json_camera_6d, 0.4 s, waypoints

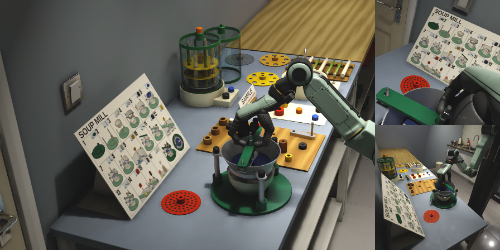R 180 65 1696, -4 96 26, -95 -11 28, 10, tips 23 35 129, 24 74 132, 8 54 77, -14 51 68. Base. Camera 1059, -6 -87 -49
{"arm": {"position": [0.180, 0.065, 1.696], "rotation": [-0.295, 0.243, -0.924, -0.955, -0.111, 0.276], "gripper": 0.010, "thumb": [0.023, 0.035, 0.129], "index": [0.024, 0.074, 0.132], "middle": [0.008, 0.054, 0.077], "ring": [-0.014, 0.051, 0.068]}, "base": [0.000, 0.000, 0.000]}

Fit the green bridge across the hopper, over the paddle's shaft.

{"arm": {"position": [0.180, 0.053, 1.689], "rotation": [-0.295, 0.243, -0.924, -0.955, -0.110, 0.276], "gripper": 0.015, "thumb": [0.022, 0.031, 0.129], "index": [0.023, 0.080, 0.131], "middle": [0.008, 0.053, 0.081], "ring": [-0.014, 0.050, 0.071]}, "base": [0.000, 0.000, 0.000]}
